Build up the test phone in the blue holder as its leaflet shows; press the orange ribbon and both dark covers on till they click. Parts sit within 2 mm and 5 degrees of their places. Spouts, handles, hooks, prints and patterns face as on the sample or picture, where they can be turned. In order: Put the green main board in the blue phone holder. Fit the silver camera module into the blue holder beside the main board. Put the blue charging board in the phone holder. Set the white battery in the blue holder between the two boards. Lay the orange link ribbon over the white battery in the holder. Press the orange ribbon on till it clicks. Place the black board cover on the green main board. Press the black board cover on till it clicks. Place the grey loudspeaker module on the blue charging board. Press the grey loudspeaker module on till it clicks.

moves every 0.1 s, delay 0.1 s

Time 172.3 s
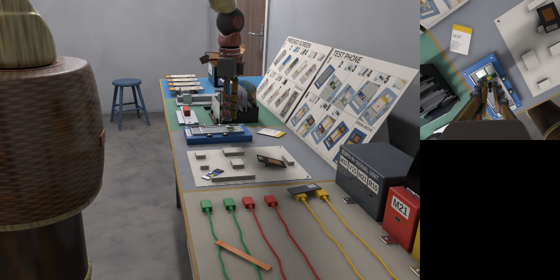C520 R514583537500600500473500404012e462426508

R512502518501470500500
R513505519500475499500
R510508515500485499500
R505510508
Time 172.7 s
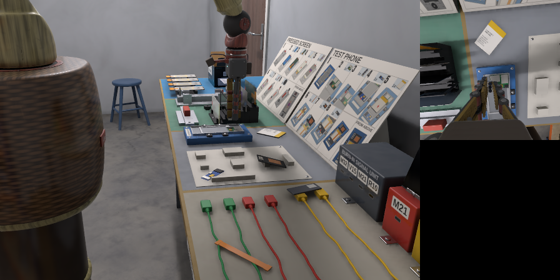C520 R520585545500600500514500401012e465431513

R501506502
hold
R499497499
hold
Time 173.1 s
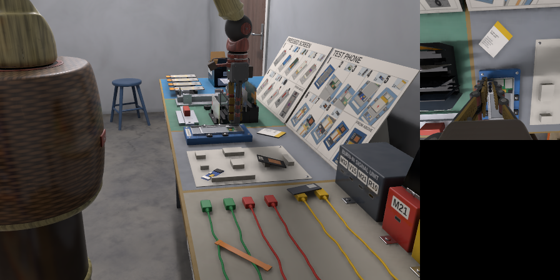C520 R520588546500600500516500401012e466434514

hold
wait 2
R500498499
hold
hold
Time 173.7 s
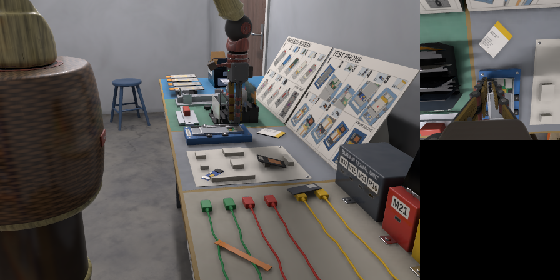C520 R521588546500600500515500401012e466434514

hold
R499501499
R498503499
R498504499
R499503500
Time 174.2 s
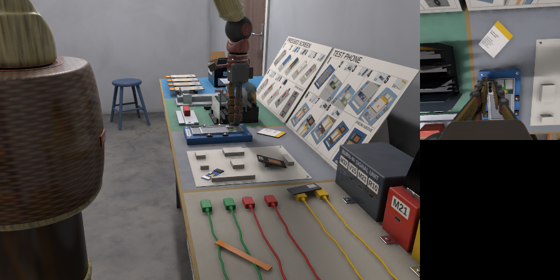C520 R521589546500600500515500401012e467435514

R499502499
hold
hold
hold
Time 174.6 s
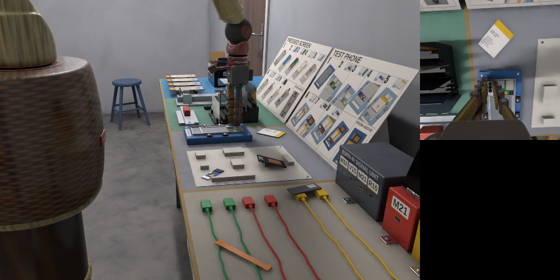C520 R521590546500600500515500401012e467436515

R499498500500500500510
R499498500500500500507
hold
hold
hold
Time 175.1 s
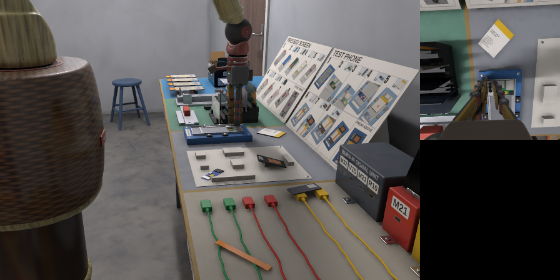C520 R521591546500600500515500401014e467436515

hold
R499496498
R499493498
R499491499
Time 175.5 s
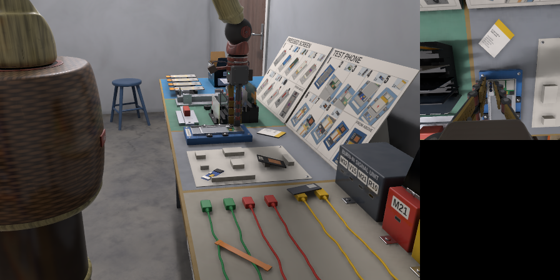C520 R520590547500600500515500401020e467436515

R499490499
R499492499
R500495499
hold
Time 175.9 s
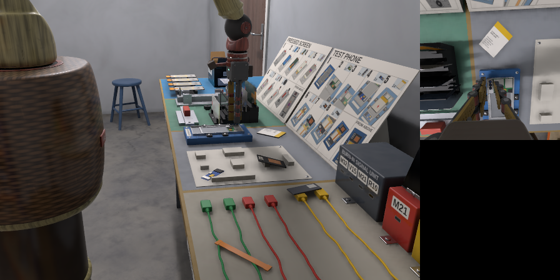C520 R520587546500600500515500401020e466433514

hold
hold
R498492495500500500512
R496487488500499500500
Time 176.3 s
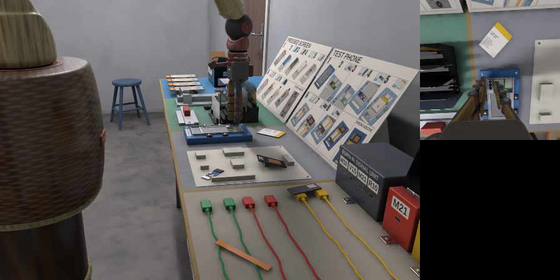C520 R521587546500600500515500401020e466433514

R493487474500497500500
R490491460500495500500
R489494451500490500500
R488496448500485500500
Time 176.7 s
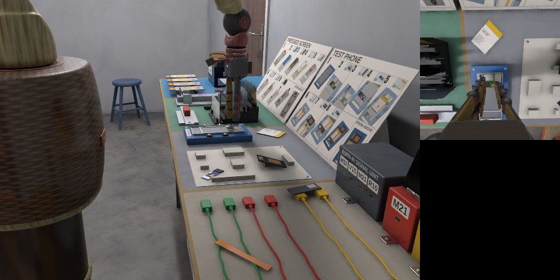C520 R518583536500600500520500402025e464428508

R487498448500483501500
R487499448500482501500
R488498447499482500500
R488498447499482500500
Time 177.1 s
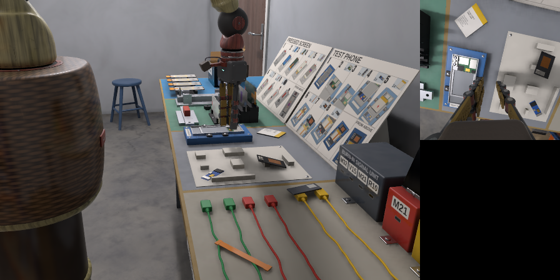C520 R513583514500600501543501409031e464422495

R487498447499482500500
R487499447500482500500
R488500448500482500500
R488503449499483500500
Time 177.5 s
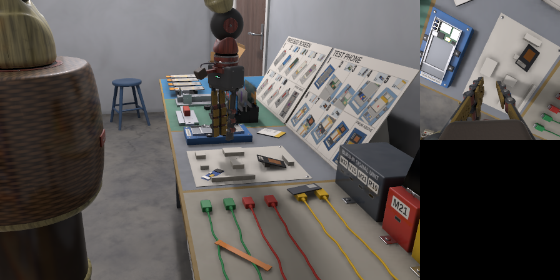C520 R509583492500600501565501424032e463419482

R489507455499487500500
R491511463499492500500
R495513477499496500500
R498513489
